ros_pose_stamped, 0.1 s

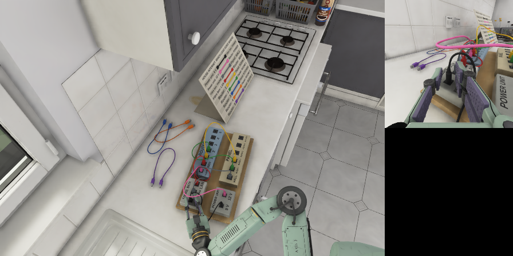R 681 -289 76, 54 -83 -14, -84 -54 0, 26. Base. Camera 450 153 1197, 25 -56 -79, -94 -33 -6
pose: {position: {x: 0.6805, y: -0.2887, z: 0.0757}, orientation: {x: 0.665, y: -0.360, z: 0.574, w: 0.314}}
gripper: {position: 0.0262}
base: {forward: 0.0000, left: 0.0000, turn_left: 0.000}

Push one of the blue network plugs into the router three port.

pose: {position: {x: 0.6800, y: -0.2865, z: 0.0767}, orientation: {x: 0.667, y: -0.362, z: 0.571, w: 0.312}}
base: {forward: -0.0002, left: 0.0000, turn_left: 0.000}
